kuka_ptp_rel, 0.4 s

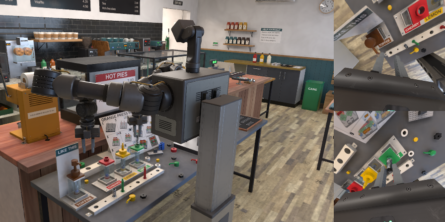R joints 95 8 -113 99 -67 1 26, 482 -70 221, 0 0 -100, -43 -90 0, 18. L joints 106 49 -119 130 -71 -3 -51, 403 322 273, 0 1 -100, -63 -78 -1, 28. Torso joints 913. Base. Camera -676 1013 856, 62 -73 -29, -75 -66 3

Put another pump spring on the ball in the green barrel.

R: PTP_REL {A1 -3.92, A2 -0.39, A3 -1.77, A4 -3.22, A5 2.28, A6 -2.77, A7 -2.66}
R: GRIP(14.4)
L: PTP_REL {A1 -0.12, A2 -0.04, A3 -0.02, A4 -0.66, A5 0.08, A6 0.23, A7 -0.59}
